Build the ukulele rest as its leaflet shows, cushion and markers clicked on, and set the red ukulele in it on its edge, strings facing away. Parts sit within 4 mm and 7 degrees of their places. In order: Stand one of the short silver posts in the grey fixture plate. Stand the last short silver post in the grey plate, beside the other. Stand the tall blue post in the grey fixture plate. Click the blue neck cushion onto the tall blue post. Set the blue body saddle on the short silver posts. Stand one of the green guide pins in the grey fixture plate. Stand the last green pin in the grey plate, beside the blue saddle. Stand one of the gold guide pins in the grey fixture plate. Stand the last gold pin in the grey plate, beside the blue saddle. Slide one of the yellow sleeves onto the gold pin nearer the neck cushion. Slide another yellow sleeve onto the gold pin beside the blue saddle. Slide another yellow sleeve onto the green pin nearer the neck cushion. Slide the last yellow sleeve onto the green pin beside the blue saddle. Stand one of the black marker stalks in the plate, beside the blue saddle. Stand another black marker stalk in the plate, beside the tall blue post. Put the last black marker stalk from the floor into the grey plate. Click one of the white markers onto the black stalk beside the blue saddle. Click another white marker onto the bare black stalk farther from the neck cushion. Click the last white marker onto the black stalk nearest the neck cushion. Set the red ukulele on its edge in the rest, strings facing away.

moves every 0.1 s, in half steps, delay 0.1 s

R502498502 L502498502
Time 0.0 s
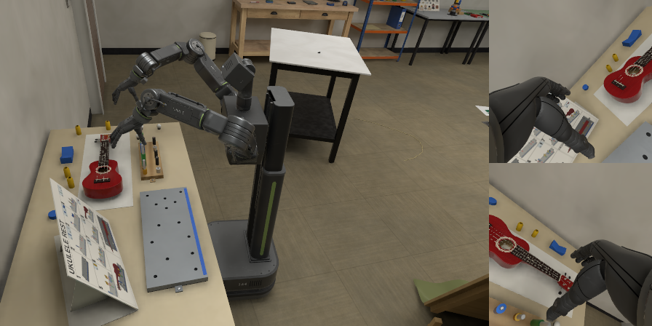C536 R386680601500600500401500486081t513490603i518589604m503590605r489590602l476588586e451639668 L415671507500600500599500514081t513510603i518411604m503410605r489410602l476412586e508638482

hold
Ri501500500r500491501l500498501
Rm501500500r500464495l502480506
Ri502500500m502500500r502446473l505455497
Rr502455456l506448474
Rl504465460
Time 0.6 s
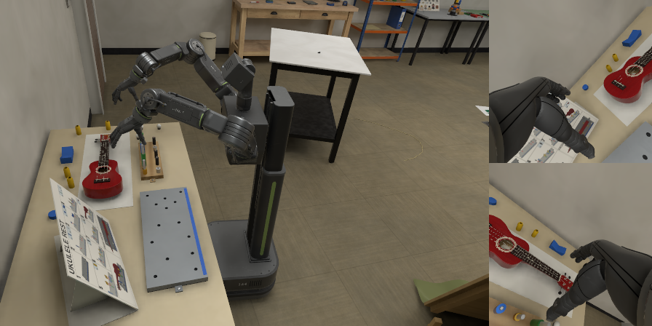C536 R386680601500600500401500486081t513490603i519589604m504590605r489555597l478567591e451639668 L415671507500600500599500514081t513510603i518411604m503410605r489410602l476412586e507638482

Rr501496480
Rl500499487
Ri500499500r500501495l500501495
Rt500506501i500491501m500494500 L507496504503502503500
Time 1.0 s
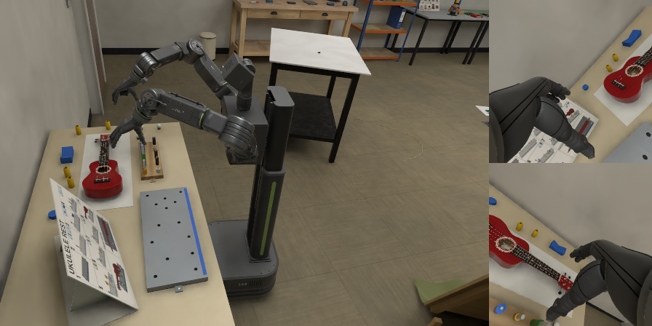C536 R386680601500600500401500486081t513489603i520589604m505590605r492533559l482532553e451639668 L415671507500600500599500514081t513510603i518411604m503410605r489410602l476412586e507638482

Rt500511501i500486501m500488500 L511492506509508504500
R504500501t500511501i500486501m500488500 L520486510516514510500
Rt500512500i500488500m500488500 L528480512522520513500
Rt500512500i500489500m500488500 L536472512527522518500
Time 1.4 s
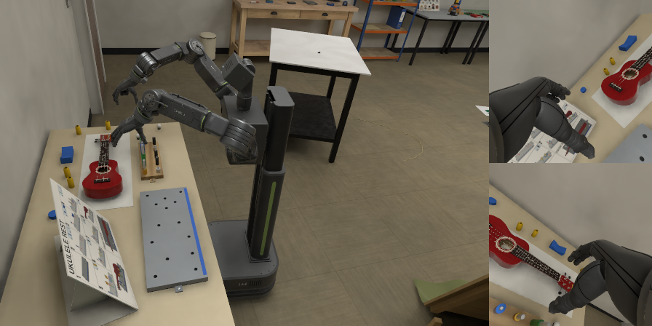C536 R386680601500600500401500486066t513499604i520576605m505580605r492534555l482533550e451639668 L416670508498600505599502510081t513510603i518411604m503410605r489410602l476412586e509640480

R502498500t500513500i500489500m500488500 L543466507530524521500
Rt500512500i500495500m500489500 L549462500531524525500
Rt500504500i500496500m500495500 L555460493531522527500
Rt500503500m500496500 L561460484529520529500
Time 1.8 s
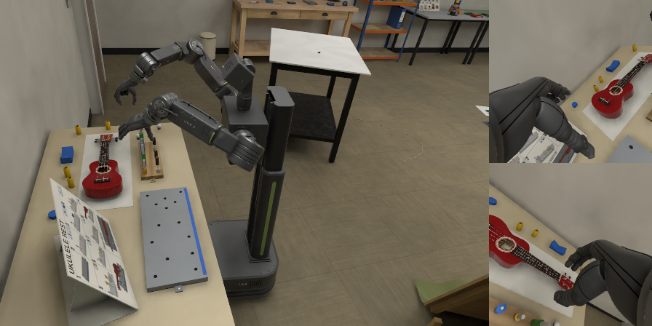C536 R386680601500600500401500486039t513513605i520564606m505566605r492534555l482533550e451639668 L422664510487597522599514497081t513510603i518411604m503410605r489410602l476412586e516651472

Rt500502500i500497500 L564460477528518531500
Rt501514497i499492498m500493498r500500498l501500499 L570462468525514534500
Rt500502500i500499500m500499500r500499500l501500500 L576466461525512536500
Ri500502500r500500501 L584470452523508538500
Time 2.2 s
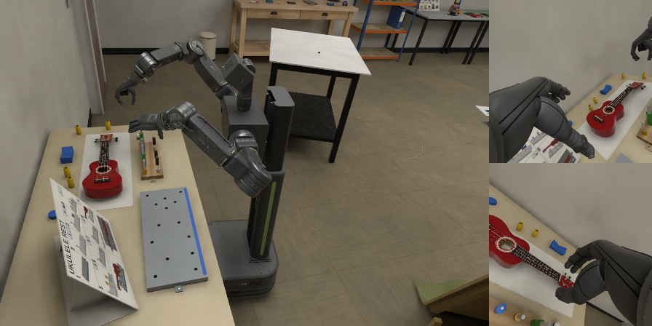C536 R386680600500600500401500486030t513518604i520560605m505561605r492534555l482533550e451639668 L433657507473587540594534491081t513510603i518411604m503410605r489410602l476412586e523670464

Ri501504501r500500501l500500501 L589474447522504540500
L592482444520500539500
L594490442518496539500e490634516
L589498447515494534500e506608522
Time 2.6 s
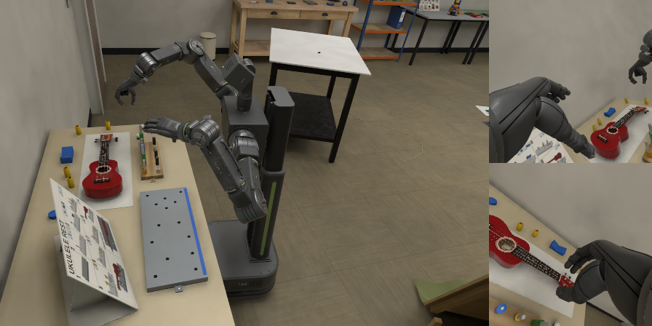C536 R386680600500600500401500486031t513518605i520562605m505561605r492534556l482533550e451639668 L447652498454572552582557495081t513510603i518411604m503410605r489410602l476412586e523698462

L582504452512492529500e524582523
L565506463508492522500e524560521
L549504474505494515500e521542517
L530504484502496509500e514524511
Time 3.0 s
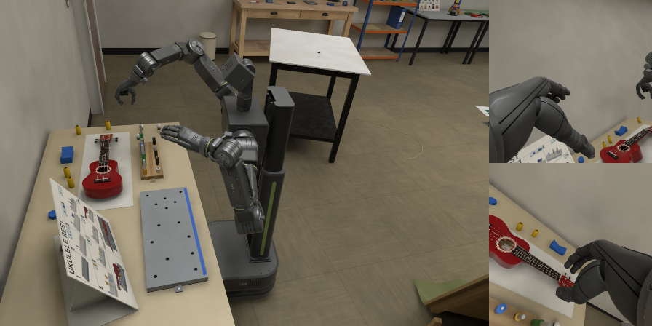C536 R386680600500600500401500486032t513517605i520562606m505561605r492534556l482533550e451639668 L461652489439557555569572503081t513510603i518411604m503410605r489410602l476412586e525715466

L516502493501498504500
hold
hold
hold
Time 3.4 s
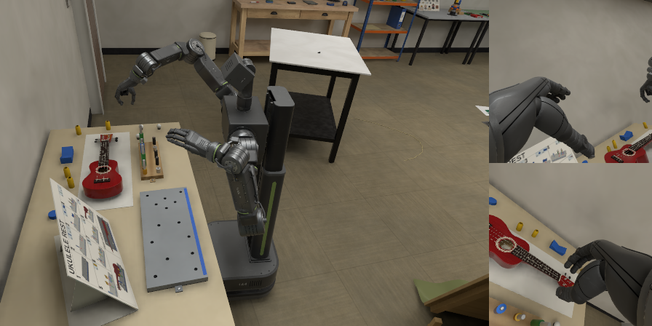C536 R386680600500600500401500486032t513517605i520562606m505561605r492534556l482533550e451639668 L464652487435553555566575506081t513510603i518411604m503410605r489410602l476412586e527718467

hold
hold
R505498505 L505496505
L505494507
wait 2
R502498502
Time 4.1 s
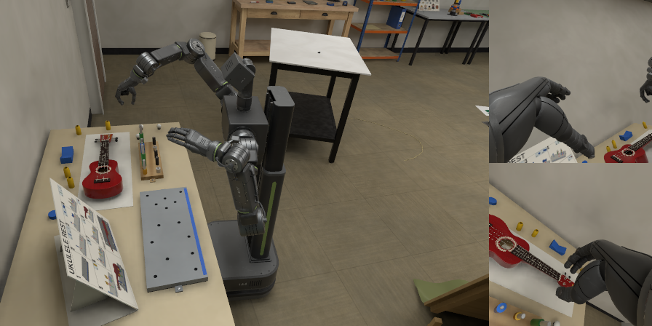C536 R387679601500600500401500486032t513517605i520562606m505561605r492534556l482533550e451639668 L465652487435553555566575505081t513510603i518411604m503410605r489410602l476412586e527718467

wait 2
R505502495494500499500
R515510479481502492500
R528518455461504481500e491516506
R544522428440508467500e485524511
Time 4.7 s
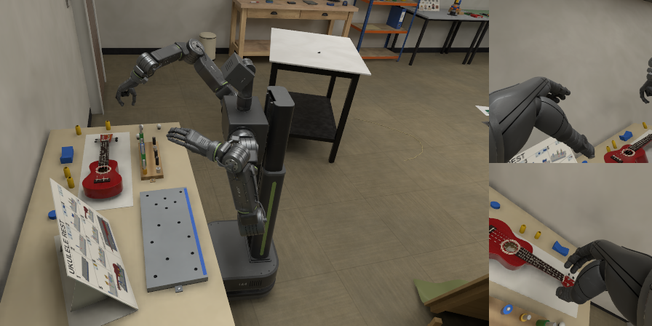C536 R388680598503600494401502486032t513517605i520562606m505561605r492534556l482533550e451639669 L465652487435553555566575505081t513510603i518411604m503410605r489410602l476412586e527718467

R559518404418514452500e480532516
R573500389400524434500e475542521
R580476382382534411500e474552527
R577442390370546388500e472562533
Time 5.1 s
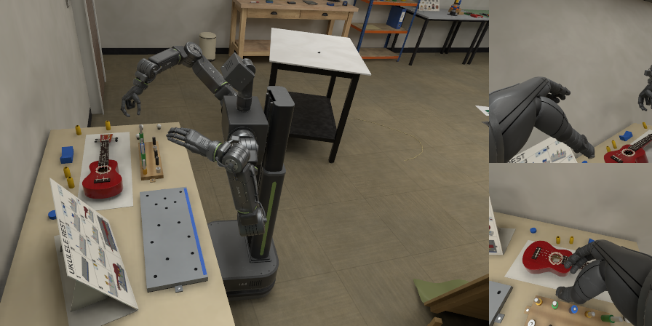C536 R399682579528579446404527489032t513517605i520562606m505561605r492534556l482533550e448644671 L465652487435553555566575505081t513510603i518411604m503410605r489410602l476412586e527718467

R556410412365558365500e474570537
R523388448364566340500e477576540
R482388490365570318500e481582543
R438412534369570300500
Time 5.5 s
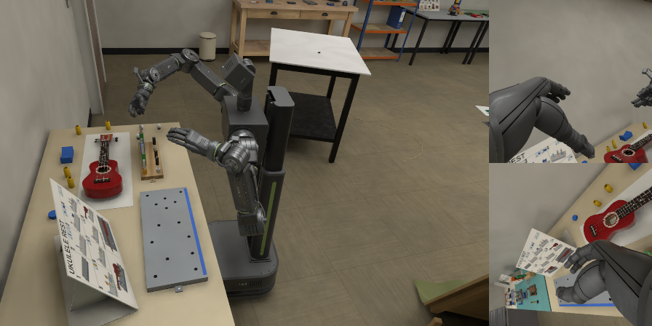C536 R408664562527486405447580473032t513517605i520562606m505561605r492534556l482533550e444655677 L465652487435553555566575505081t513510603i518411604m503410605r489410602l476412586e527718467

R405458572374570287500 L502498502
R388518601381570280500
R395580617388568278500
R423634621395570283500e511580543
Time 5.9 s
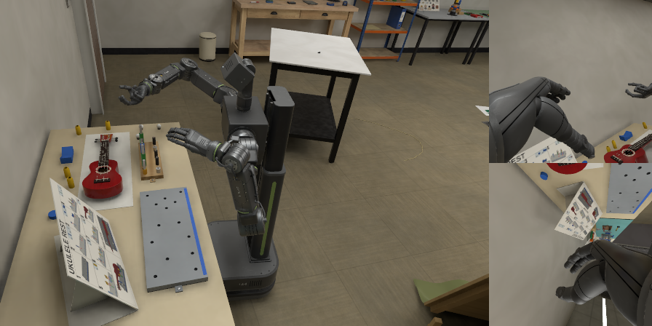C536 R389657575433449446524553419032t513517605i520562606m505561605r492534556l482533550e442669684 L464652487436553555566575505081t513510603i518411604m503410605r489410602l476412586e527718467

R465674617407572292500e516576540
R510692606421574305500e520568539
R551690595436572321500e523556534
R585672582452570341500e524546530
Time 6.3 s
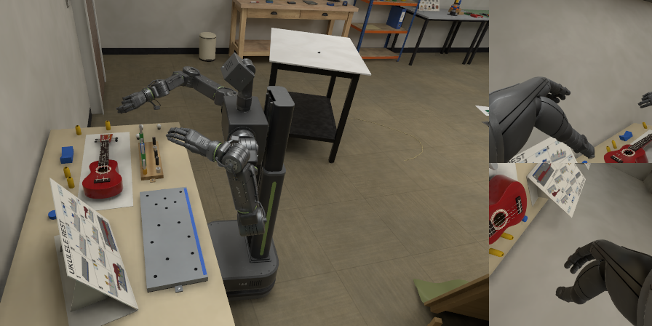C536 R382689596411545489499476403032t513517605i520562606m505561605r492534556l482533550e445682692 L464651487436553555566575505081t513510603i518411604m503410605r489410602l476412586e527718467

R604646569468564360500e523538525
R608616558480556381500e520530521
R600586548490548402500e516522514
R582560536495536425500e512516511
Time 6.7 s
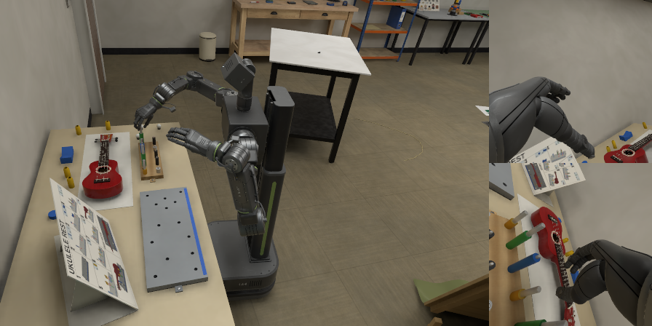C536 R401716608470596498444481419032t513517605i520562606m505561605r492534556l482533550e450689698 L465652487435553555566575505081t513510603i518411604m503410605r489410602l476412586e527718467

R560536525499526449500e509510508
R535520516500514471500
hold
hold
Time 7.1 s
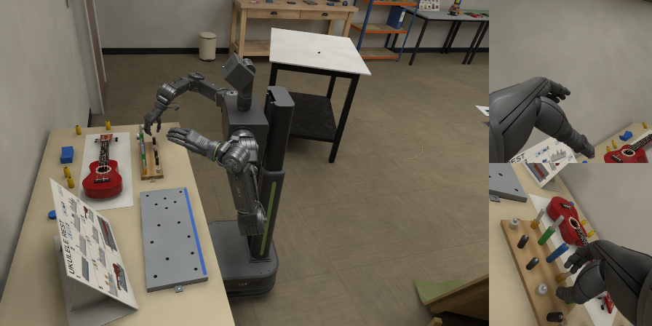C536 R411722612499600499430499428032t513517605i520562606m505561605r492534556l482533550e452692700 L464651487435553555566575505081t513510603i518411604m503410605r489410602l476412586e527718467

hold
R502498500
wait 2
R502518500
R502536500
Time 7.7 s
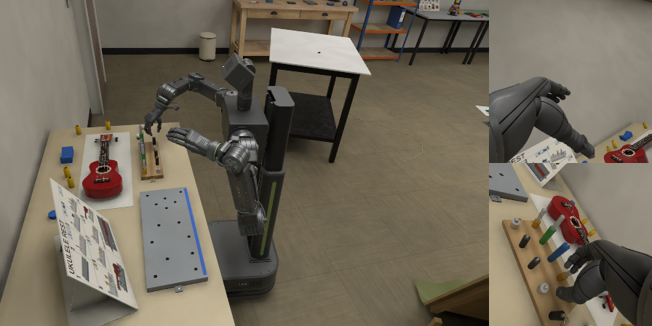C536 R411722612500600500430500428032t513517605i520562606m505561605r492534556l482533550e452692700 L464652487435553555566575505081t513510603i518411604m503410605r489410602l476412586e527718467

R502552502
R502554502502500500500
R502548502
R502536500
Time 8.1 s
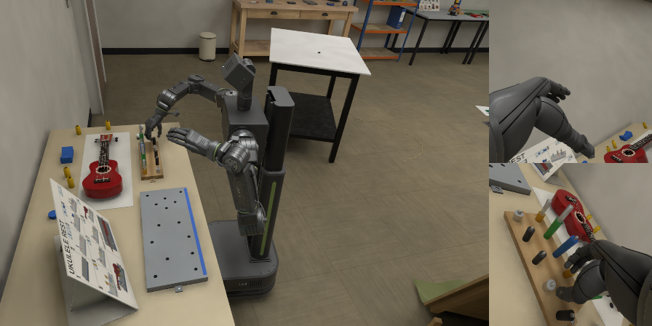C536 R411731612500600500430500428032t513517605i520562606m505561605r492534556l482533550e452695700 L464651487435553555566575505081t513510603i518411604m503410605r489410602l476412586e527718467

R502520500500500500500
hold
R502502502
R502500502
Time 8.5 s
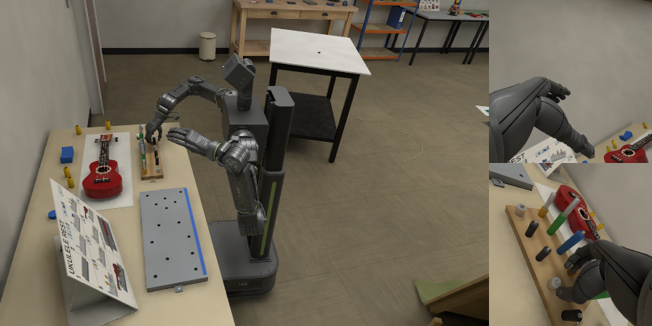C536 R411735612500600501430501428032t513517605i520562606m505561605r492534556l482533550e452697700 L464651487435553555566575505081t513510603i518411604m503410605r489410602l476412586e527718467

hold
R502502502
R500514502
R499528504
R499540504498500500500
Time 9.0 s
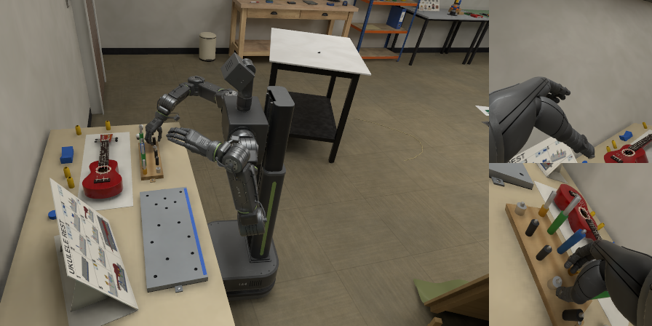C536 R411737612500600501430501428032t513517605i520562606m505561605r492534556l482533550e453697700 L465652487435553555566575505081t513510603i518411604m503410605r489410602l476412586e527718467

R502544502
R502538502
R502530500
R502518500
